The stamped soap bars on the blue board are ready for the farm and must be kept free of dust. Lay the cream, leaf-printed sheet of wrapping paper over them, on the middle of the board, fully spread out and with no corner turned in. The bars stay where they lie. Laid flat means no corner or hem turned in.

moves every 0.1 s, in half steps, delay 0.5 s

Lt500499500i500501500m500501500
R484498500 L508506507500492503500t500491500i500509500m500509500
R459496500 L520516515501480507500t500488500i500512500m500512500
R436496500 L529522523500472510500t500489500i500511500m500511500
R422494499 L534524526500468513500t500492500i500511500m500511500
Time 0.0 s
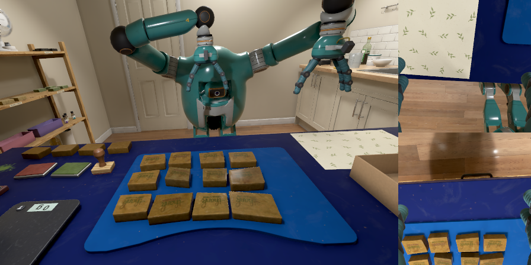C523 R506536437500600500600500500126t500425646i512574647m488574647e432490439 L595536398500600500400500500126t500575645i512426647m488426647e633490461

R415494500 L538528528501464514500t500494500i500511500m500511500
R413494501 L538528528501464514500t500494500i500504500m500504500
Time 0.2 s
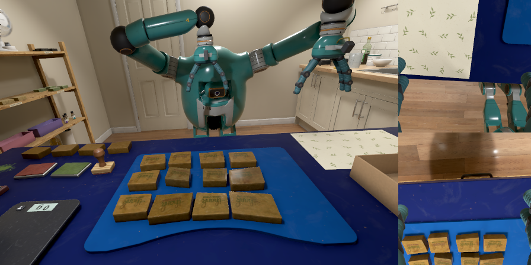C523 R504536437500600500600500500126t500425646i512574647m488574647e431490439 L596537398499600499400499498126t500572646i512429647m488429647e634490462

R412494499e426506555 L535528528500464513500t500494500i500504500m500504500
R412492499e431502561 L535528528500464513500t500501500
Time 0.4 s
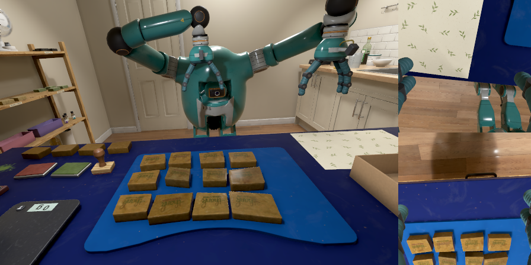C523 R498535437500600500600500500126t500425646i512574647m488574647e424491442 L599539401496600499401496488109t500564646i512438647m488438647e637491465

R413492501 L537528529500464513500t500492501i500512500m500512500
R415494500 L538528528500464513500t500497500i500501500m500501500
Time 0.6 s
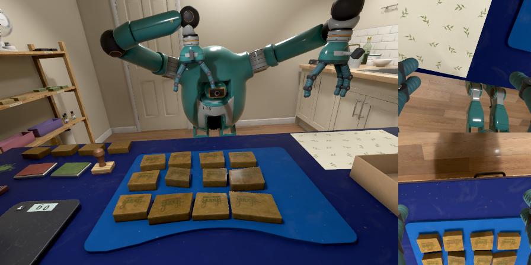C523 R488535437500600500600500500126t500425646i512574647m488574647e416492446 L603542404491600499404490474098t500559646i512444647m488444647e641493471

R413494498 L538528528501464514500t500495500i500503500m500503500
R412492499 L535528528501464514500t500501499i500496500m500496500
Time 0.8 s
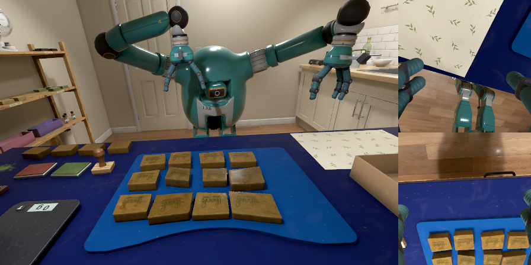C523 R479534437500600500600500500126t500425646i512574647m488574647e407493452 L607545407486599497409486461093t500556646i512446647m488446647e645495476

R412492499 L535528528500464513500t500501499
R412494499 L537528529500464513500
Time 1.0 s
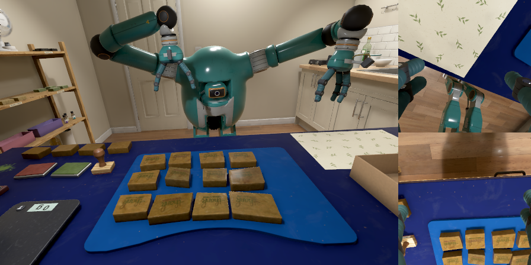C523 R469533437500600500600500500126t500425646i512574647m488574647e400494459 L611548410481598495416481449088t500555646i512450647m488450647e648497482

R413494498 L537528529500464513500
R415492500 L535528528500466513500
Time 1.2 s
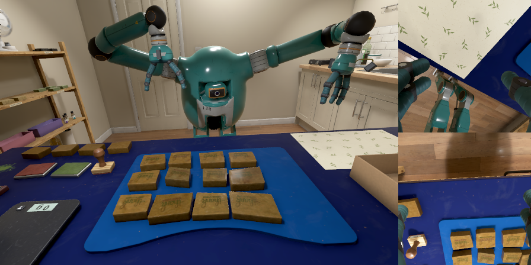C523 R460533437500600500600500500126t500425646i512574647m488574647e394495467 L615551413477597492425477438083t500551646i512451647m488451647e650498488

R412492499 L537528527501466514500
R412494499 L537528529501464514500
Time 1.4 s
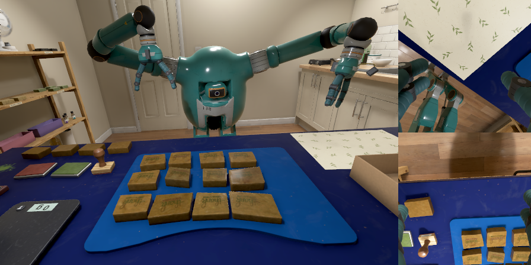C523 R450532437500600500600500500126t500425646i512574647m488574647e389496475 L619554416474596489435474428085t500552646i512450647m488450647e652499495

R418494500 L537528529500464513500
R425494499 L537528529500464513500e500510551
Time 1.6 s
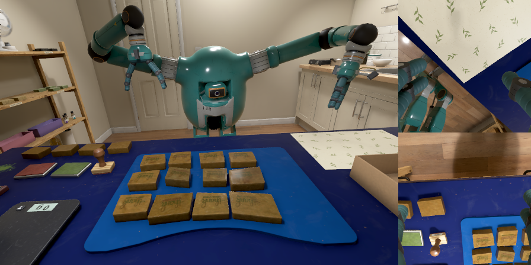C523 R438531437500600500600500500126t500425646i512574647m488574647e386496483 L623558420470594484450470419086t500552645i512449647m488449647e653500501

R438496499 L535544524497468513500e499512547
R452498501 L528564516490472510500e498508535
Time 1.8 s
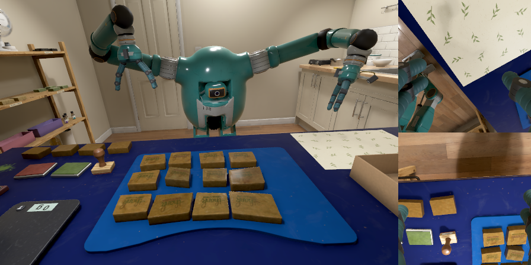C523 R431530437500600500600500500126t500425646i512574647m488574647e383496490 L626560422468593481460469414086t500552645i512449647m488449647e653500507

R469500500 L519582505485482507500e499510521
L508584494481492505500
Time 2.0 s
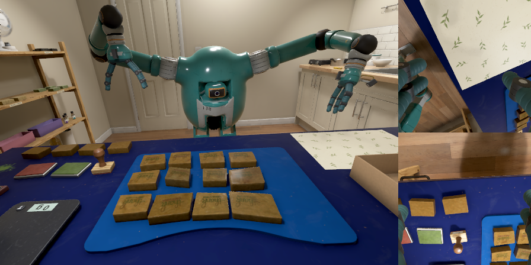C523 R422529437500600500600500500126t500425646i512574647m488574647e382496496 L630563425466591477474467409086t500552645i512449647m488449647e653500512

R499500498 L502576490483498501500
L502558490486500499500
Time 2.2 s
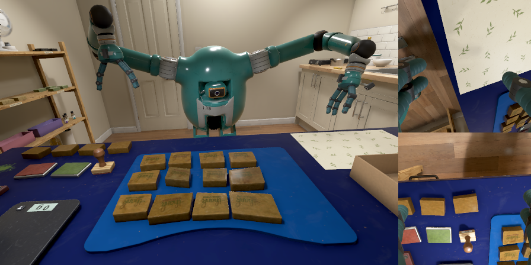C523 R414529437500600500600500500126t500425646i512574647m488574647e382496500 L634568428465589471487465407086t500552645i512449647m488449647e653502517

L501536494492500499500
L500514497
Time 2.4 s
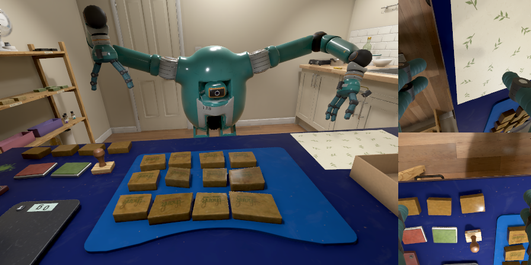C523 R411529438500600500600500500126t500425646i512574647m488574647e382496502 L636576428464586464495460409086t500552645i512449647m488449647e653503520

hold
hold
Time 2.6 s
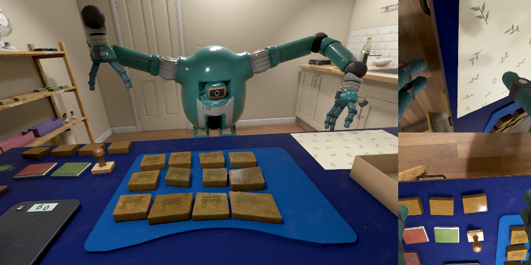C523 R410529437500600500600500500126t500425646i512574647m488574647e382496502 L637587427464583457496453412086t500552645i512449647m488449647e654504518

hold
L500502500
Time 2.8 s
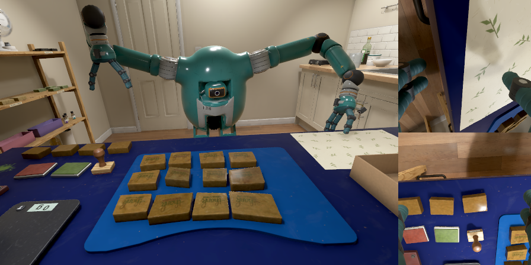C523 R410529437500600500600500500126t500425646i512574647m488574647e382496502 L637589427464582455496451413086t500552645i512449647m488449647e654504517

L500508500
L500510500
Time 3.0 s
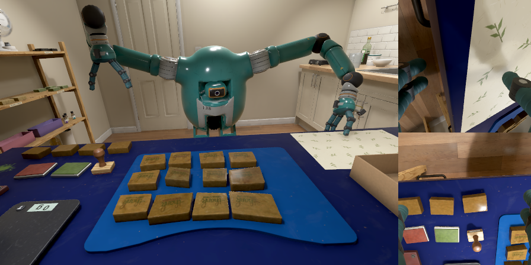C523 R410529437500600500600500500126t500425646i512574647m488574647e382496501 L637590426464582455496450413086t500552645i512449647m488449647e654504517

L500510500
L500512500
L500500500
hold
